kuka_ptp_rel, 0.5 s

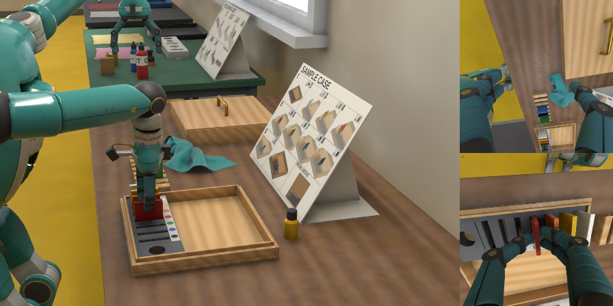R joints 76 82 -57 106 99 -83 -59, 454 -305 75, -6 13 -99, -19 97 14, 10, tips 0 -14 145, 12 13 147, -12 13 146. L joints 111 96 -63 121 -62 102 55, 365 298 277, 1 0 -100, 100 0 1, 110, tips 0 64 146, 12 -63 146, -12 -63 146. Torso joints 439. Base. Camera 610 -1466 638, 1 93 -36, 100 -1 0

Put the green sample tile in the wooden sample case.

R: PTP_REL {A1 9.17, A2 -6.09, A3 -0.62, A4 5.11, A5 0.30, A6 -5.37, A7 12.78}
R: GRIP(12.7)
R: SET_thumb({thumb_x 0.0, thumb_y -1.0, thumb_z 0.0})
R: SET_index({index_x 0.0, index_y 1.9, index_z 0.0})
L: PTP_REL {A1 0.38, A2 0.07, A3 0.24, A4 -0.04, A5 0.20, A6 0.30, A7 0.12}
L: GRIP(110.1)
SET_torso({t1 -1.5})
